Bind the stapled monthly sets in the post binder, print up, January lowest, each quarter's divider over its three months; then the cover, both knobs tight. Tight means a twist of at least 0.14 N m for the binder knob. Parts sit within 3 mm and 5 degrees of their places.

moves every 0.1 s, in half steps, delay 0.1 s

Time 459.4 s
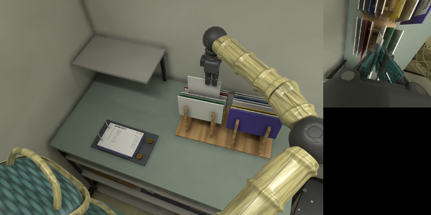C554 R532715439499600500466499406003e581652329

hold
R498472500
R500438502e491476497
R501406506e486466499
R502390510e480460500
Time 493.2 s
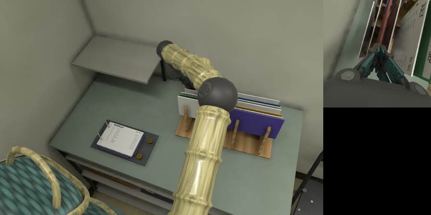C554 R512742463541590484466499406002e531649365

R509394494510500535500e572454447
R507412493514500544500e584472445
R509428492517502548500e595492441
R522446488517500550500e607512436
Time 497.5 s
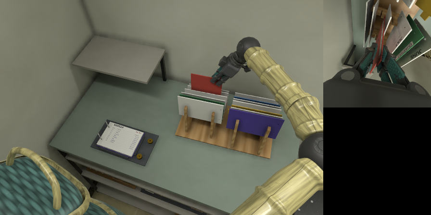C554 R539725450470595510465499406012e585659326

R483490507483498450500e426428554
R487492504484500458500e433446548
R491494504488500468500
R494496501493500481500
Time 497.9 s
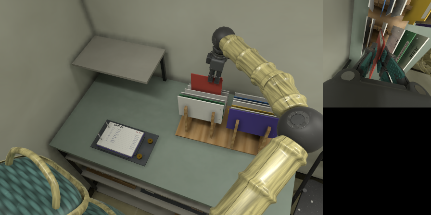C554 R536724451496600501466499406012e572647336

R498496500
R500500500500500498500
hold
hold
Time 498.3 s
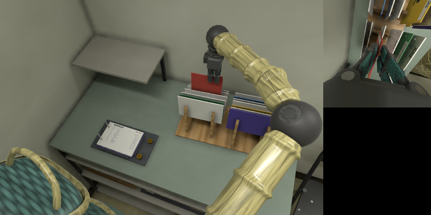C554 R536723451499600499465499406012e570645338

hold
hold
R498502498
hold
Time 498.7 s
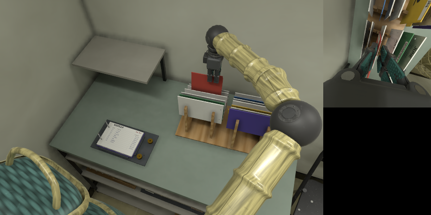C554 R536724451499600499466499406012e570645338

hold
R500498500500500500488
hold
hold
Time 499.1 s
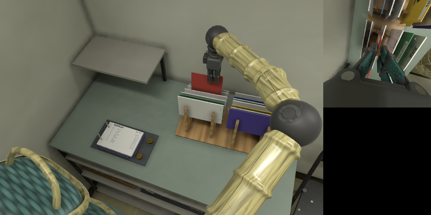C554 R536724451499600499466499406002e570646338

hold
hold
hold
R500472500
R500442502e495478493
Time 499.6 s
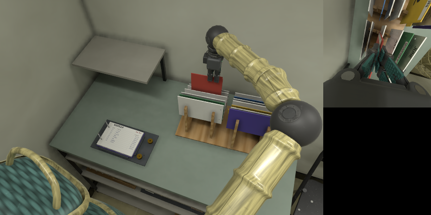C554 R536722451499600499466499406002e569644337

R501410506e489470494
R501392508e481464495
R497382507502498502500e482460491
R490390502507492503500e491462483
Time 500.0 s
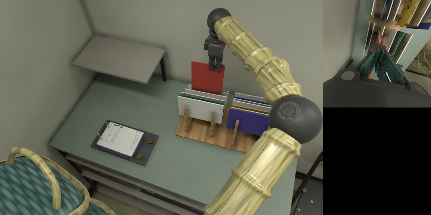C554 R536696453498600501467500406002e566637336

R474426488518482509500
R458466479529470515500
R451494474534464518500
R446508473534464518500e567534441
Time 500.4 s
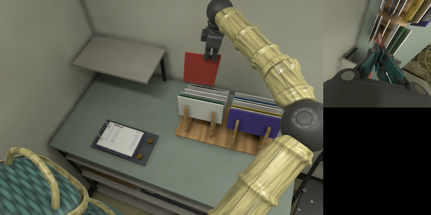C554 R529689449488598518485516402002e574634325

R440520470532462521500e568548447
R437526466532462521500e564554450
R434530461532462521500e561562455
R433534455532460521500e557572457
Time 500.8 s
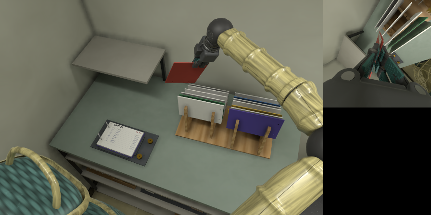C554 R515694442468588535508539408002e587645314

R433542453530460521500e554580462
R430548451530462521500e549586467
R430556449529460523500e544598474
R434562447529460523500e539612479
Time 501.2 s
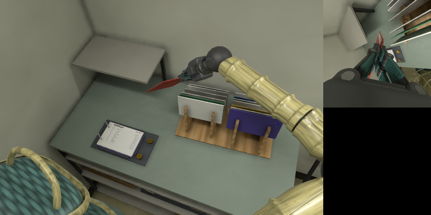C554 R500704432444573540525561425002e598663307

R436570448529460525500e533614480
R438576448527460526500e524598484
R434584449527462526500e515584491
R428588452529466525500e508578499
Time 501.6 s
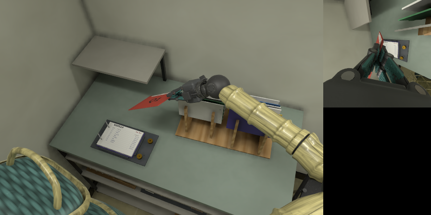C554 R485722420420550533531582452002e603683304

R426594460529472525500e500584512
R423596469529476525500e490596522
R419594480529484525500e483600529
R415590491527492524500e474606535
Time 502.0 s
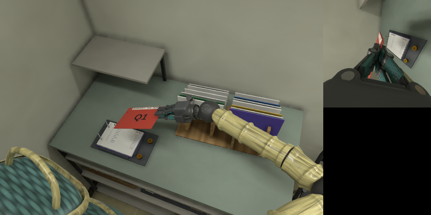C554 R470739415409529528522594473002e601702309

R414586499524498522500e466612537
R418582504522502520500e461616531
R424578507519504517500e458614526
R433574510517506515500e454614518
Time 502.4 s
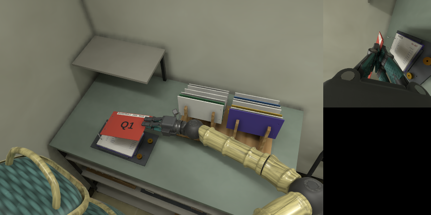C554 R451759417406509532506599491002e593726316

R445566510514506512500e454612506
R453562508510506510500e456610494
R465556506508506509500e461594489
R474550505505504507500
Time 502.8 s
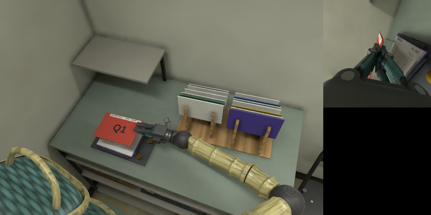C554 R443770419407500536499600498002e583748317

R486542500503502504500
R492534499502502502500
R496518501
hold
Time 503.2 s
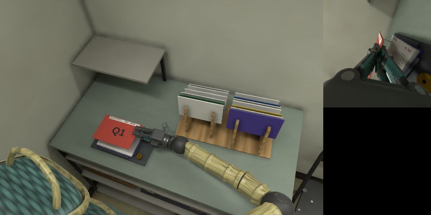C554 R441777419407497537497600501002e579756315

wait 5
R500500500
hold
hold
R500502502
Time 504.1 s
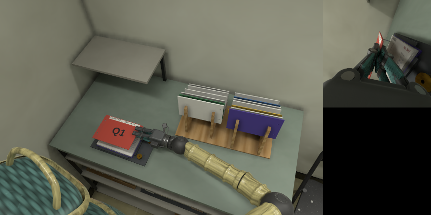C554 R441777419407498537497600500002e579756315

R498506502
R498508502
R500510500
R500510500
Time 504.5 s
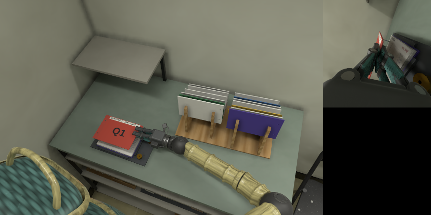C554 R441779420407497537497600500002e579757315

R498510498
R498514498497500494500
R498516498496500491500
R498518500496500489500
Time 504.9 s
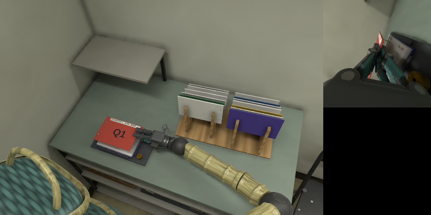C554 R440782419407501537501600499002e579756316

R498520500494500487500
R498520500494500487500
R498518500496500489500
R498510500497500492500
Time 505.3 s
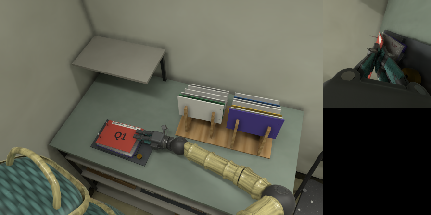C554 R440787419408511537510599495002e580748321

hold
R500498500500500500500
hold
R500500500500500500510
